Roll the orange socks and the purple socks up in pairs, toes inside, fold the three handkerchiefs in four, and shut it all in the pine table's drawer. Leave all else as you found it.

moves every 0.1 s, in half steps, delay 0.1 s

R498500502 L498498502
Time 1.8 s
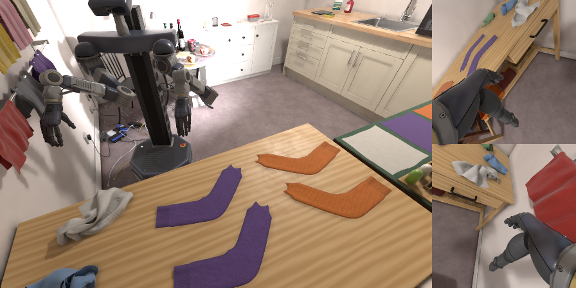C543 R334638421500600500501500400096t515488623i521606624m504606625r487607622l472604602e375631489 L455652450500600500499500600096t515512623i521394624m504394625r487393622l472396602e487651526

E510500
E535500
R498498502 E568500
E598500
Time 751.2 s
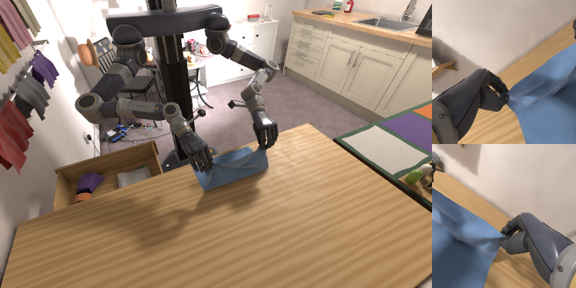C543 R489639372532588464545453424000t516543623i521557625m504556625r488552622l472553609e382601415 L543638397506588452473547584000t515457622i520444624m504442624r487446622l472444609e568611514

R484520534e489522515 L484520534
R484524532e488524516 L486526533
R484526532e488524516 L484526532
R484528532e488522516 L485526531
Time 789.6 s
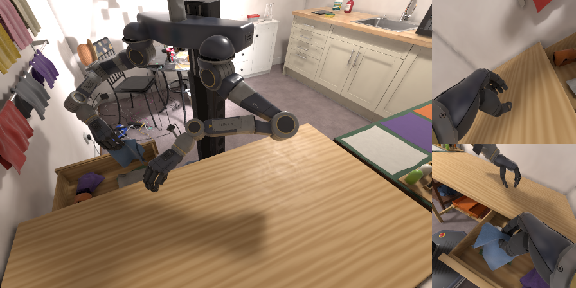C543 R391648417535592516553494416000t515541622i521556625m504557624r487553622l473555610e347603506 L444646359469591471565542563030t514476625i521431625m504430626r487430622l472429609e556609389

hold
hold
hold
hold
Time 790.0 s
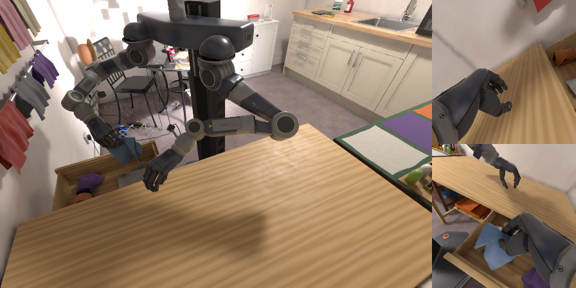C543 R391646418537591517553494416000t515541622i521556625m504557624r487553622l473555610e347602507 L444646359470591471565542563030t514476625i521431625m504430626r487430622l472429609e556609389

hold
hold
hold
hold
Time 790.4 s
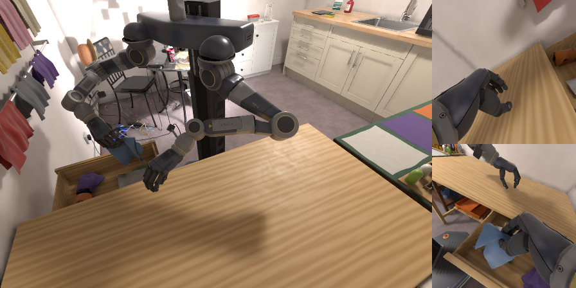C543 R391647418537591517553494416000t515541622i521556625m504557624r487553622l473555610e347602507 L444646359470591471565542563030t514476625i521431625m504430626r487430622l472429609e556609389

hold
hold
hold
hold
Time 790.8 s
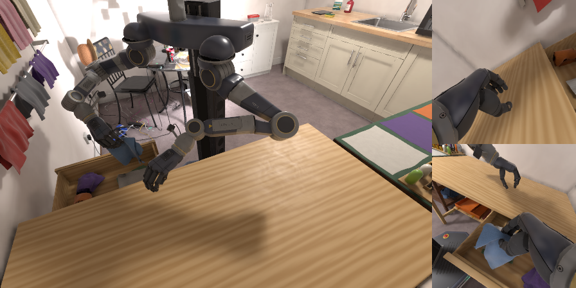C543 R391647418537591517553494416000t515541622i521556625m504557624r487553622l473555610e347602507 L444646359470591471565542563030t514476625i521431625m504430626r487430622l472429609e556609389

hold
hold
hold
R502498503495500511500
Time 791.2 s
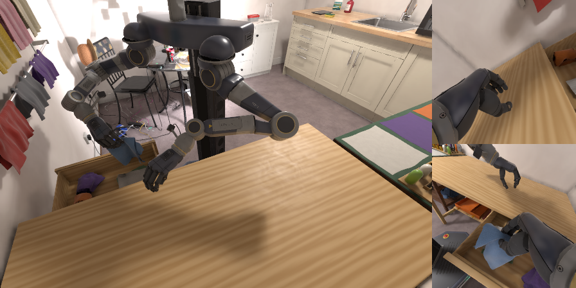C543 R391647418537591517553494416000t515541622i521556625m504557624r487553622l473555610e347602507 L444646359470591471565542563030t514476625i521431625m504430626r487430622l472429609e556609389

R502496503488502521500e497480517
R502494506484502523500
R502494506484502523500
R502496503483502524500
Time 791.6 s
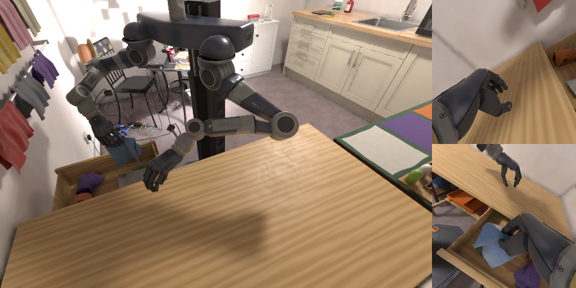C543 R390646419524597509553495415000t515541622i521556625m504557624r487553622l473555610e347599510 L444646359469591471565542563030t514476625i521431625m504430626r487430622l472429609e556609389

R502496503483502524500
R502496503486500525500
R501496504486500525500e499482513
R501498504484502523500
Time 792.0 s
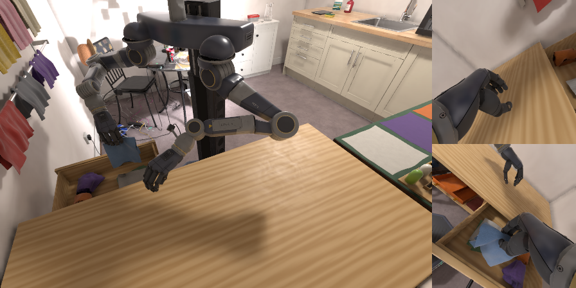C543 R390646419503600496554495416000t515541622i521556625m504557624r487553622l473555610e348595515 L444646359470591471565542563030t514476625i521431625m504430626r487430622l472429609e556609389

R502498503484502523500
R503496505484502523500
R503496505484502523500
R503498505484500523500
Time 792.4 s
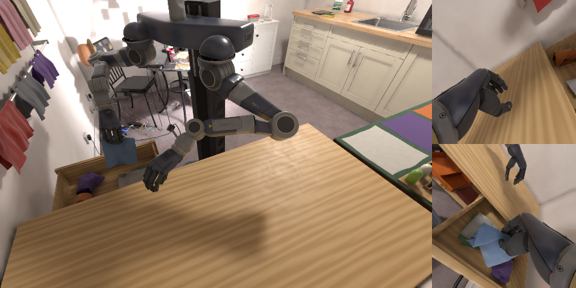C543 R389645419487598486553495415000t515541622i521556625m504557624r487553622l473555610e349595517 L444646359470591471565542563030t514476625i521431625m504430626r487430622l472429609e556609389

R502498503484500523500
R500498503484502526500
R501500504484502526500
R501500504486502525500
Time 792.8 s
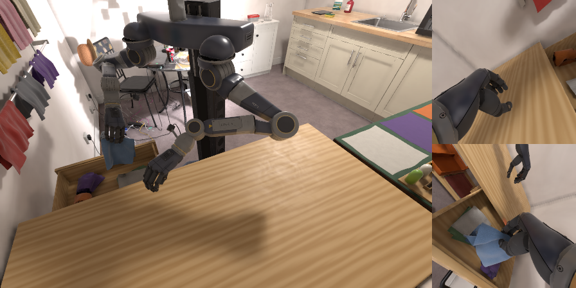C543 R389645419469592475553495416000t515541622i521556625m504557624r487553622l473555610e352600521 L444646359470591471565542563030t514476625i521431625m504430626r487430622l472429609e556609389

R502498503486502522500
R501498502490500514500
hold
hold
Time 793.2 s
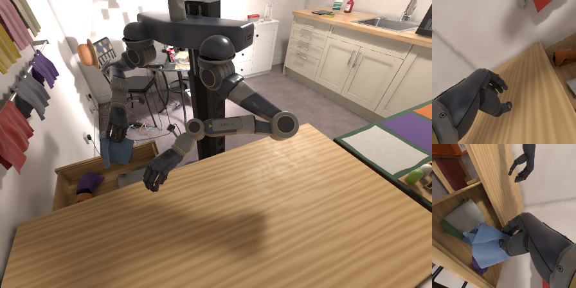C543 R388644419458585468553495416000t515541622i521556625m504557624r487553622l473555610e357608524 L444646359470591471565542563030t514476625i521431625m504430626r487430622l472429609e556609389

hold
R501498502
hold
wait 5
R500482497499506498500 L500488503511500509500t501502500i500498500m500499500r500499500l500498500
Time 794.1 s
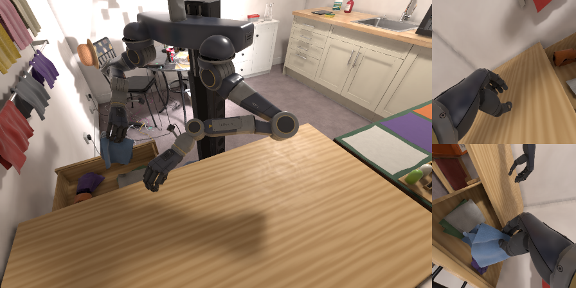C543 R388644419458585468554495416000t515541622i521556625m504557624r487553622l473555610e357607524 L444646359470591471565542563030t514476625i521431625m504430626r487430622l472429609e556609389

R501466492499512498500 L501476504520500518500t501504500i500496500m500497500r500497500l500496500
R504456488499514498500 L501470504525498522500i500497500
R502452486499514498500 L499468506525498522500t500503500i500497500m500497500r500497500l500497500
R502450486499514498500 L496464505525500522500t500502500i500498500m500498500r500498500l500498500
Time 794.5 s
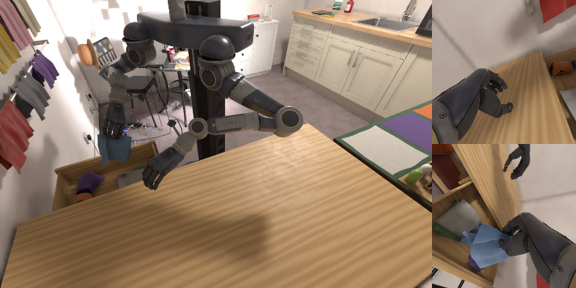C543 R389637417456585471546493412000t515541622i521556625m504557624r487553622l473555610e355610518 L443641360458590484560540570036t515479625i521428625m504428626r487427622l472425609e559605390

R502450486499514498500 L495464506525500522500t500503500i500497500m500497500r500497500l500497500
R503448483497514500500 L496464508525500522500
R503446483497514500500e472482422 L496466508525500522500t500503500i500497500m500497500r500497500l500497500
R503446483499514498500 L496468508525498522500m500497500r500497500
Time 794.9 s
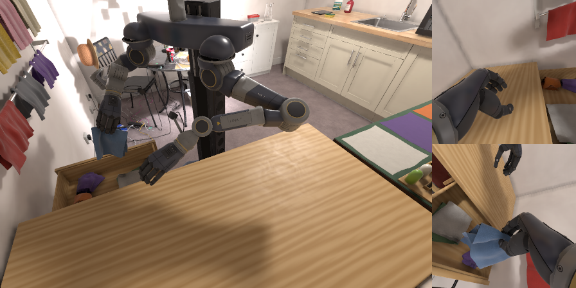C543 R389626413455585474536492407000t515541622i521556625m504557624r487553622l473555610e351611504 L441633362444583501554535577042t515482625i521425625m504425626r487424622l472422609e562598390

R503450483499514498500 L496470508525498522500t500503500i500497500m500497500r500497500l500497500
R502454482498512497500 L496476508525500522500t500503500m500497500r500497500
R501456480499512498500 L495480506523500523500t500503500i500497500m500497500r500497500l501497500
R501458480497514500500 L493482507519500523500
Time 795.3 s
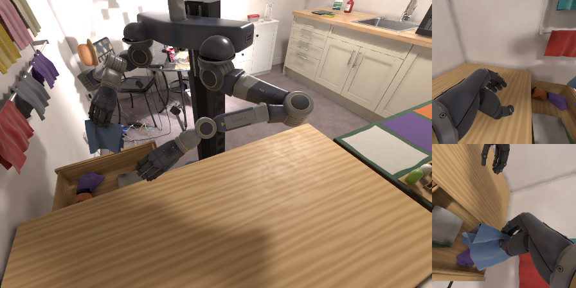C543 R389615409454586478527490404000t515541622i521556625m504557624r487553622l473555610e346605487 L439627364432571516548527583049t515485625i521422625m504421626r487421622l472419609e564593391

R501460477497514500500 L489486508516498526500t500502500i500498500m500498500r500498500l500498500
R500462476500512500500 L485488506514498527500t500502500
R500462473500512500500 L482488505513500525500t500502500i500498500m500498500r500498500l500498500
R498464470497512500500 L477490506514500524500t500502500
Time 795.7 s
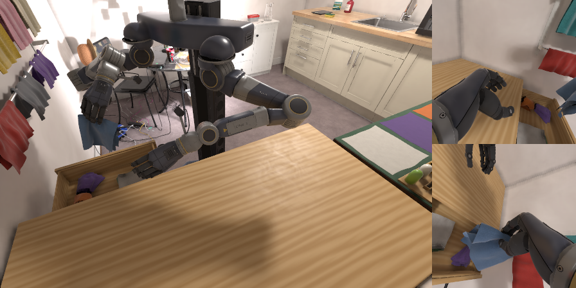C543 R389606404453586482517489402000t515541622i521556625m504557624r487553622l473555610e345598473 L436623365419554523542526587053t515487625i521419625m504419626r487418622l472417610e564598394

R497464468497512500500e505460458 L473492504514498524500t500502500i500498500m500498500r500498500l500498500
R497466468499514498500e501448463 L471492503513498525500i500498500
R496466466500514500500e503438466 L471492503514500527500t500502500i500498500m500498500r500498500l500498500
R495466465498512501500e505446472 L468492503514500527500
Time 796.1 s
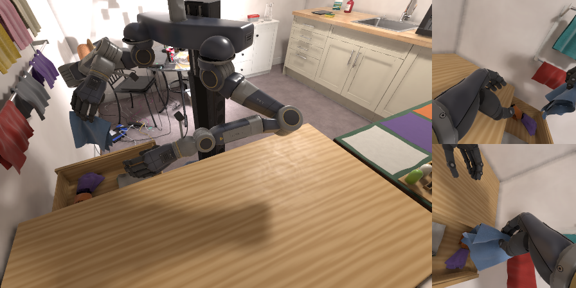C543 R388599396452587486507488401000t515541622i521556625m504557624r487553622l473555610e346588463 L430620366411535527537523590057t515489625i521417625m504417626r487416622l472414609e561609396

R496466463497512500500e510464469 L467492501513498525500t500502500i500498500m500498500r500498500l500498500
R496468463497512500500e509460474 L464494501513498525500
R495468465499512498500e511450478 L464494501514498527500t500502500i500498500m500498500r500498500l500499500
R495470465499512498500e512454479 L464494501514498527500e456550511
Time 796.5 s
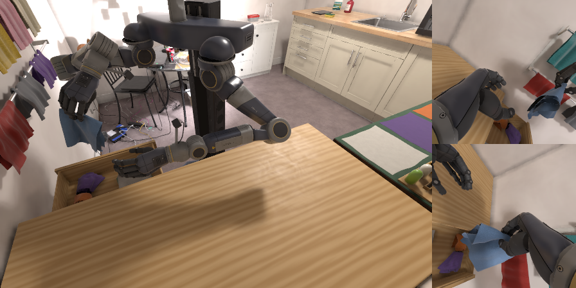C543 R387592388451587490498487401000t515541622i521556625m504557624r487553622l473555610e348578456 L422618366405514529532520593061t515491625i521415625m504415626r487414622l472412609e553621398

R495472465497512500500 L466496500514498524500t500503500i500498500m500498500r500498500l500499500e455554509
R495472465497512500500 L466494500514500524500e452548509
R496472466499512498500 L467494501514500527500i500498500m500498500r500498500l500498499e452540509
R495472469500512500500 L468496503514498527500e454538511
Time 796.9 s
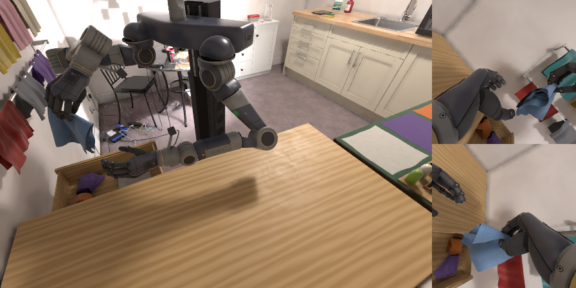C543 R386586380451587494488487402000t515541622i521556625m504557624r487553622l473555610e351570450 L414616366405492529528515595065t515494625i521413625m504413626r487412622l472411609e543631400

R497474471498512501500 L470496502513498525500t500502500i500498500m500498500r500498500l500498499e452536512
R496474473497512500500 L472496502513498525500e454530511
R497478478497512500500 L477496502514498524500e458526510
R499486488 L487496502e473516507
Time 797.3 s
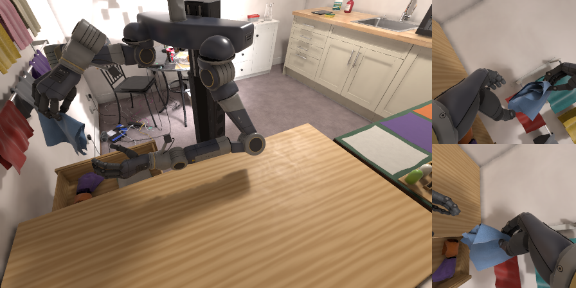C543 R385580373451587498479486403000t515541622i521556625m504557624r487553622l473555610e356565445 L407615366408470526524510597069t515495625i521411626m504411626r487411622l473412610e533639402

R500494497500502500500 L497498502502500506500
hold
hold
hold
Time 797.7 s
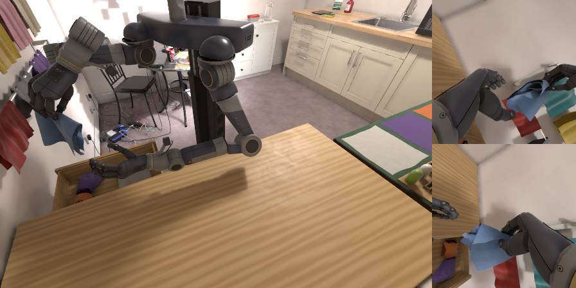C543 R384579372451587499477486404000t515541622i521556625m504557624r487553622l473555610e358564443 L406615366410465525524509597069t515495625i521411625m504411626r487410622l473412610e530641403

hold
hold
hold
hold
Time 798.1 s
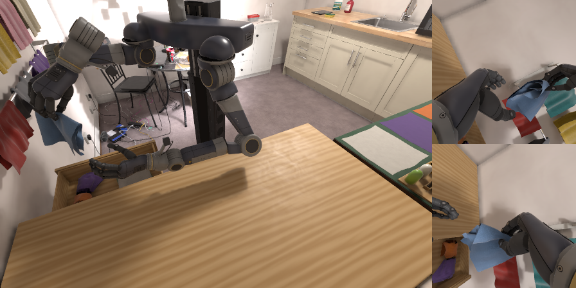C543 R384579372451587499477486404000t515541622i521556625m504557624r487553622l473555610e357564443 L406615366410465525523509597069t515495625i521411625m504411626r487410622l473412610e530641403

hold
hold
hold
hold
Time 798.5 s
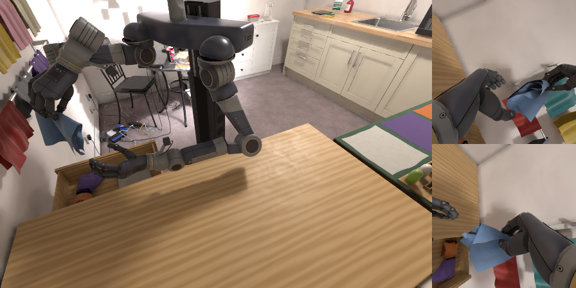C543 R384579372451587499477486404000t515541622i521556625m504557624r487553622l473555610e357564443 L406615366410465525523509597069t515495625i521411625m504411626r487410622l473412610e530641403

hold
hold
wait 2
R507514507499494496500 L525494490495498489500
R515530514500488493500 L550488474491498480500
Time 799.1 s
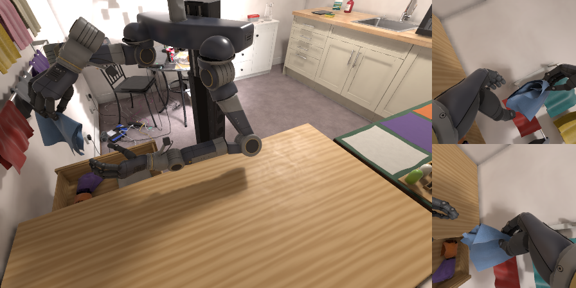C543 R384579372451587499477486404000t515541622i521556625m504557624r487553622l473555610e357564443 L406615366410465525523509597069t515495625i521411625m504411626r487410622l473412610e530641403

R519536516501484492500 L565486467488498476500
R519538516501484492500 L568486465488498476500
R520542518500486490500 L571486462489498478500
R520544518500486490500 L571486462489500478500
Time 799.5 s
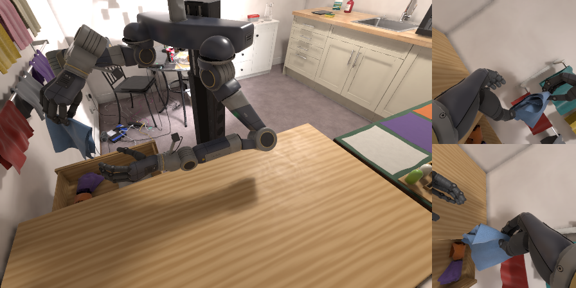C543 R388587374457590495487488402000t515541622i521556625m504557624r487553622l473555610e354571446 L419613358405483525523513596069t515495625i521411625m504411626r487410622l473412610e545629398

R520546518502484489500e488538518 L570486463488500476500
R521546519503484490500e486536522 L566490466487498478500
R521548519501486492500e491540519 L566494468486498480500
R523548518500486490500e492544520 L566500468487500482500
